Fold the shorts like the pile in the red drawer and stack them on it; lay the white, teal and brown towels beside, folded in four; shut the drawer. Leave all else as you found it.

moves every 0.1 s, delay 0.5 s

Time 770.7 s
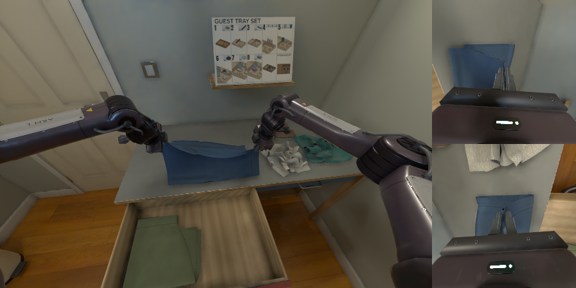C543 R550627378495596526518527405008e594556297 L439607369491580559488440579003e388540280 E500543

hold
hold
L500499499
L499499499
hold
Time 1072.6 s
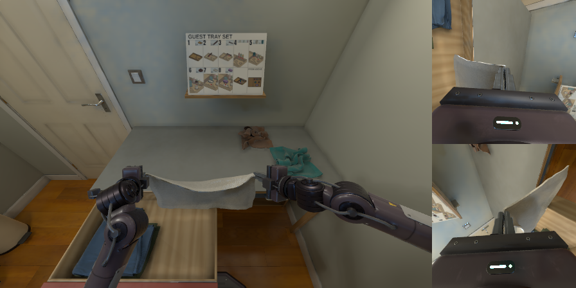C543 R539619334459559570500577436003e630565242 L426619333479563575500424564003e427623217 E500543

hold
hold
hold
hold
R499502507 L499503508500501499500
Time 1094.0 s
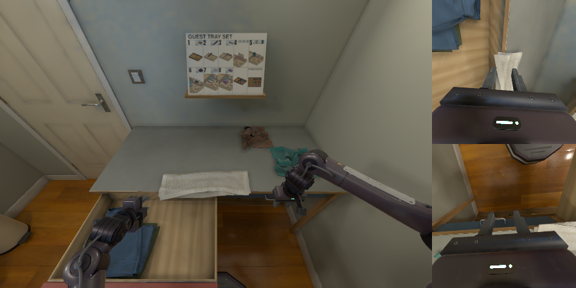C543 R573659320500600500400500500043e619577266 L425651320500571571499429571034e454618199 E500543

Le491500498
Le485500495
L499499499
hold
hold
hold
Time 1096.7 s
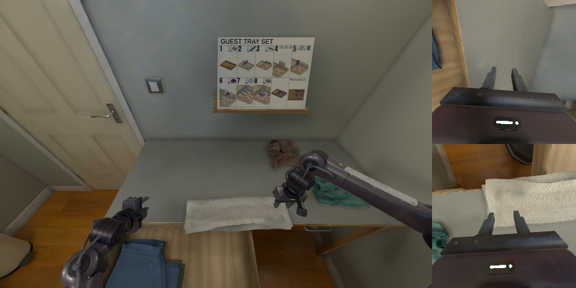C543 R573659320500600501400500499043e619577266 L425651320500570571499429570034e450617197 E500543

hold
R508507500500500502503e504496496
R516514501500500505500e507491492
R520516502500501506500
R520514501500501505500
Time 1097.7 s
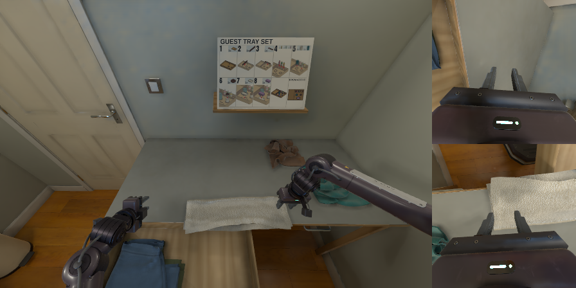C543 R578664321494600500400494500046e622575263 L425651320500570571499429570034e450618197 E500543

hold
R499504498
R499509497
R498511496
R498511496
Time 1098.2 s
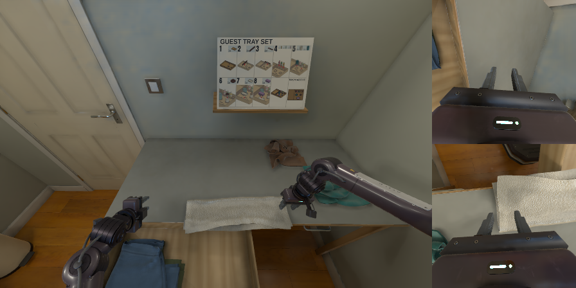C543 R582667321491600500400491500046e622574261 L425652320500570571499429570034e450618197 E500543

R498511497
R499510498
R499506498
hold
hold
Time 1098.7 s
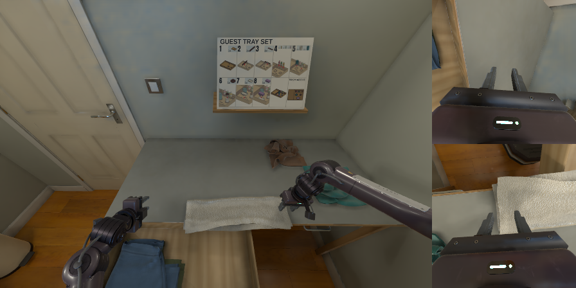C543 R581670321492600500400492500046e622576261 L425651320500570571499429570034e450618197 E500543

hold
R500500499
hold
R499501499
R499501499
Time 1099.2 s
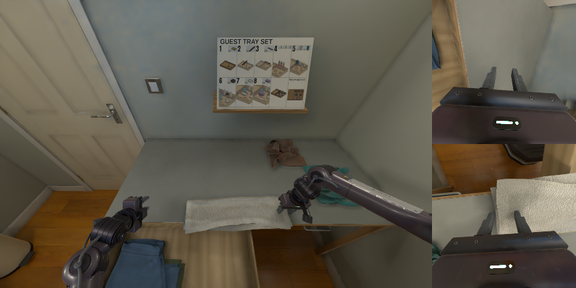C543 R581675320491600500400491500046e621577261 L425651320500570571499429570034e450618197 E500543

R499501499
R499501499
R499501499
R499501499
hold
R499502499
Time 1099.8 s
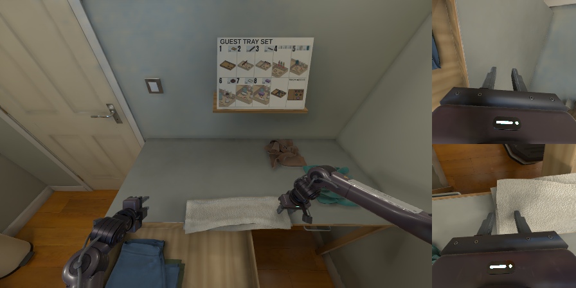C543 R581675320491600500400491500046e621578261 L425651320500570571499429570034e450618197 E500543

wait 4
R499501499500500500485
hold
hold
hold
R501502498
R502503498
R502503498500500499490
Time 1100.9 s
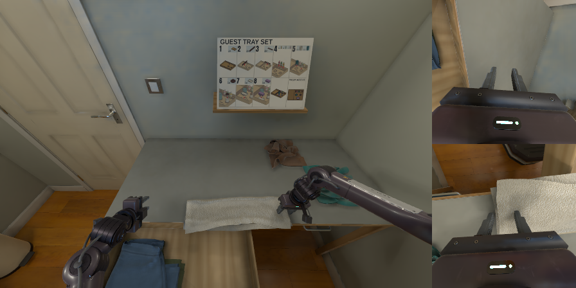C543 R581676320491600500400491500046e621578261 L425652320500570571499429570034e450618198 E500543

R501503498500501499490
R503503498500501499490
R503503498499500499490
R502503498499500499490
hold
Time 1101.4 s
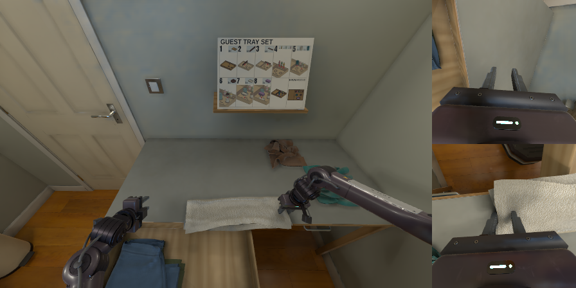C543 R581676320490600500400490500032e621578261 L425652320500570571499429570034e450618197 E500543

R503503498
R500500499500500500500
hold
hold
hold
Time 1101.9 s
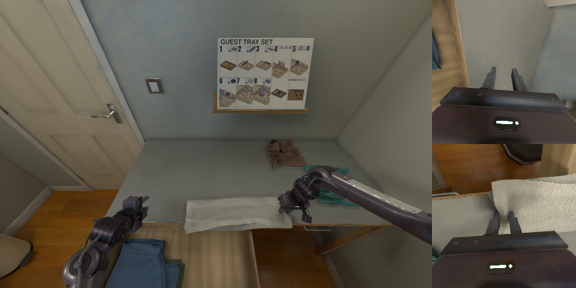C543 R580675320490599500401490500015e621578261 L425652320500570571499429570034e451618198 E500543

R501500499
hold
R501500499500500499493
R501501499500500499493
R500501499500500500493
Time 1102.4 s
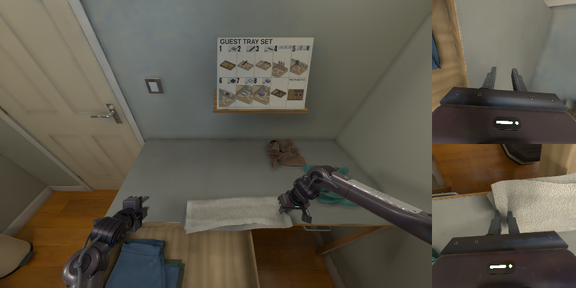C543 R580675320489599500401489500015e621578261 L425651320500570571499429570034e450618197 E500543

hold
R501500499500500499494
R501500499500500499494
R501501499500500499494
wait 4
R498491499
R494482498500500498500
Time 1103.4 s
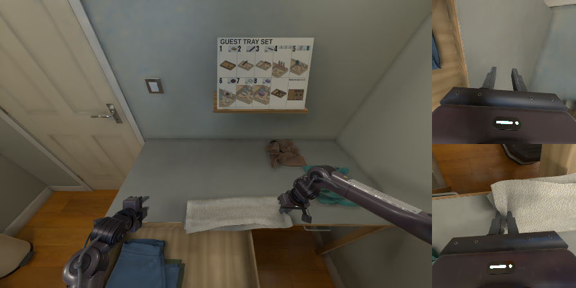C543 R580675320490599500401490500012e621578261 L425652320500570571499429570034e450618197 E500543

R492479499
R492478499500500498500
R492478498500500498500
R492478498500500498500
R492479498e499493507
R490479499500500498500e499489510
R484482499e497490513
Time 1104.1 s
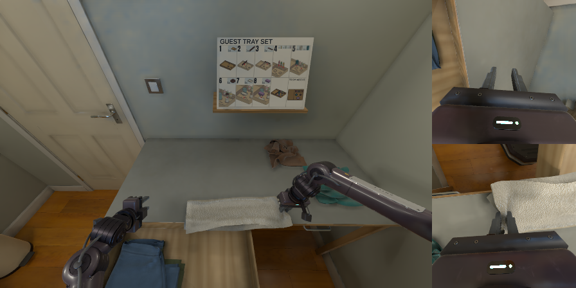C543 R578669320491600500400491500012e621576261 L424651320500570571499429570034e450618197 E500543

R478484498e495490516
R476485498e493490518
R475485498500500499500e491490520
R475486498e489490521
R475486498e489486521
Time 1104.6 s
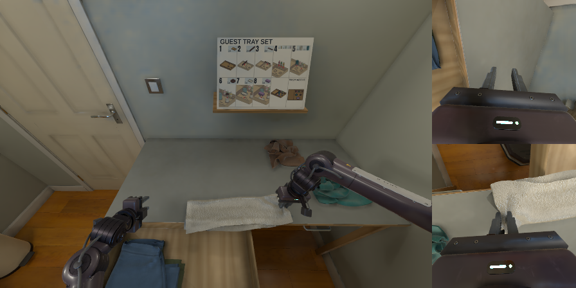C543 R573658320495600500400495500012e621572264 L424651320500570571499429570034e450618197 E500543

R475485498500500499500e489484521
R475485498e487485521
R475486498e485484521
R475486498e485481520
R475485498500500499500e482479521
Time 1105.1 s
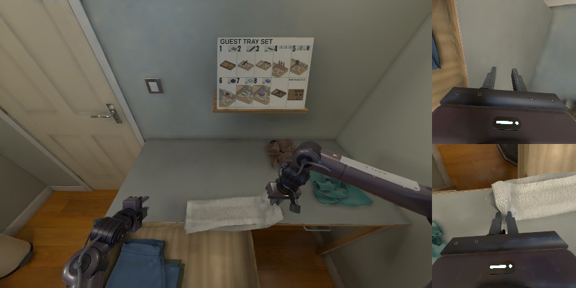C543 R561649319496600500400496500012e618567273 L425651320500570571499429570034e450618197 E500543

R475486498e481479521
R473494498e478480520 Le500500501
R471501498e474484520
R470504498500499500500e471488520
R470504498e472495518
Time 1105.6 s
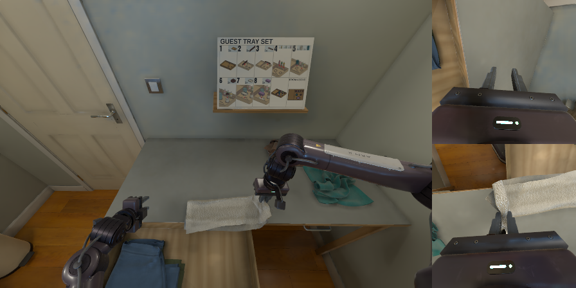C543 R547641318497600500400497500012e611557284 L425651320500570571499429570034e450618197 E500543

R470504497e472502516
R470505497500500500500e473504515
R471505497
R471504498500499500500
R471504498e473515511 Le498501502
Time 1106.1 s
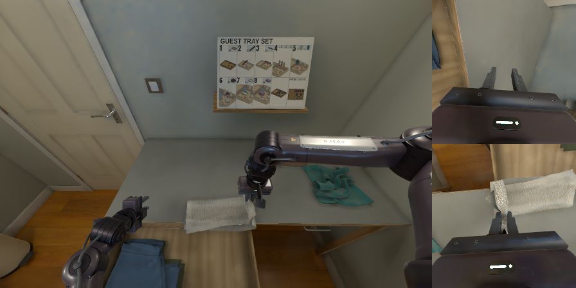C543 R532639318499600500400499500012e598547295 L425651320500570571499429570034e451618197 E500543

R470504498e476526508
R471504497e476529506
R472505497501500499500e473524505
R476508498501499499500e473517504
R479511498
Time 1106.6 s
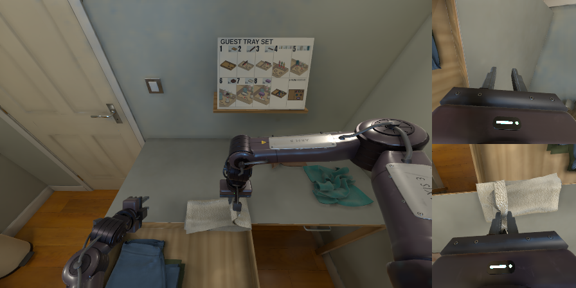C543 R515643317499600500400499499012e583549303 L425652320500570571499429570034e451618197 E500543

R482513498
R483513498e480502502
R482512498e478499502
R482512499
R482513499500499501500
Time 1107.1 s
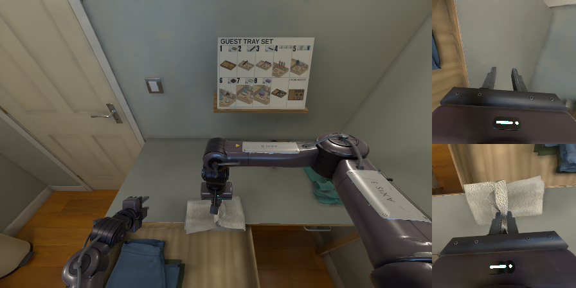C543 R500646316500600500400500498012e569561306 L425652320500570571499429570034e451618197 E500543

R482513498
R482512498
R483511498
R490507498
hold
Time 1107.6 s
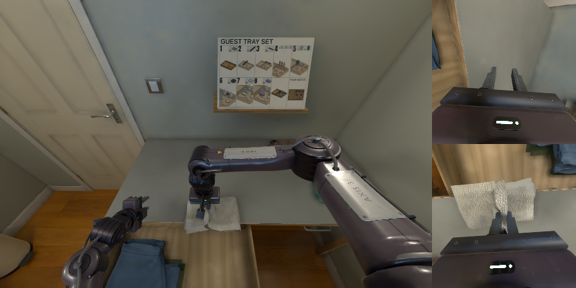C543 R489653316501600500400501498012e558564307 L425652320500570571499429570034e451618197 E500543

hold
hold
hold
hold
hold
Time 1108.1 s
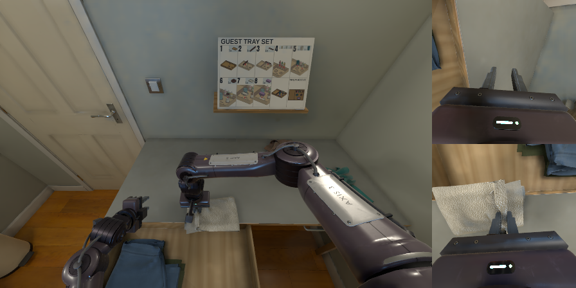C543 R480660315500600500400500497012e549568306 L425652320500570571499429570034e451618197 E500543

R502499499
hold
hold
hold
R496504499500499499500
